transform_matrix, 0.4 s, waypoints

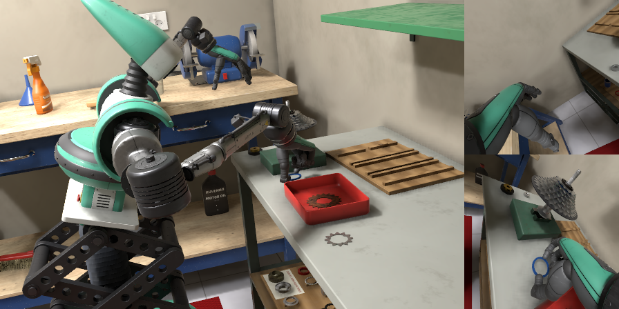R 467 -240 834, 1 1 -100, 71 70 1, 22, tips 17 21 107, 17 71 108, 6 44 65, -10 41 58, -22 41 53. L 453 298 985, 0 -1 -100, -100 0 0, 96, tips 15 12 123, 21 -106 124, 4 -106 125, -13 -107 122, -28 -104 102. Base. Camera 109 -1364 1315, 18 93 -32, 97 -22 -12
right matrix: -0.703 0.712 0.006 0.467 0.712 0.703 0.006 -0.240 0.000 0.008 -1.000 0.834; gripper: 0.022; thumb: 0.017 0.021 0.107; index: 0.017 0.071 0.108; middle: 0.006 0.044 0.065; ring: -0.010 0.041 0.058; little: -0.022 0.041 0.053
left matrix: 0.001 -1.000 0.001 0.453 -1.000 -0.001 -0.007 0.298 0.007 -0.001 -1.000 0.985; gripper: 0.096; thumb: 0.015 0.012 0.123; index: 0.021 -0.106 0.124; middle: 0.004 -0.106 0.125; ring: -0.013 -0.107 0.122; little: -0.028 -0.104 0.102
base: 0.000 0.000 0.000

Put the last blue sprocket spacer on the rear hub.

right matrix: -0.702 0.712 -0.016 0.467 0.711 0.703 0.017 -0.239 0.023 0.001 -1.000 0.919; gripper: 0.006; thumb: 0.017 0.024 0.105; index: 0.017 0.067 0.107; middle: 0.006 0.045 0.065; ring: -0.010 0.042 0.058; little: -0.021 0.040 0.053
